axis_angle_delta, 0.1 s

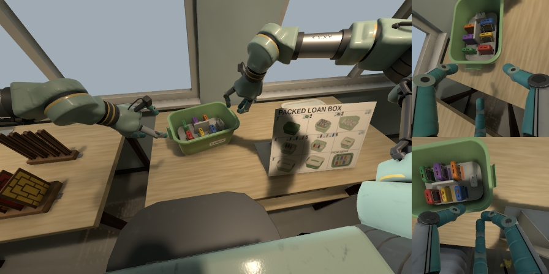R 535 -210 1046, 25 6 -97, -40 -90 -15, 23, tips 0 -39 146, 9 5 146, -9 5 147. L 476 118 1042, 43 -44 -79, -74 -67 -4, 92, tips 0 54 146, 47 -27 147, -47 -27 147. Base. Head -9 49. Camera 103 -12 1393, 65 -10 -76, -15 -99 0

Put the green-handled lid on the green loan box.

right position: -3.1 -5.2 4.1; rotation: 0.41 -0.25 -0.88 29.1; gripper: 2.4; thumb: 0.0 0.0 -0.1; index: 0.0 0.1 0.0; middle: 0.0 0.0 0.0
left position: 0.0 0.0 0.0; gripper: 9.3; thumb: 0.0 0.0 0.0; index: 0.0 0.0 0.0; middle: 0.0 0.0 0.0
base: 0.0 0.0 0.0
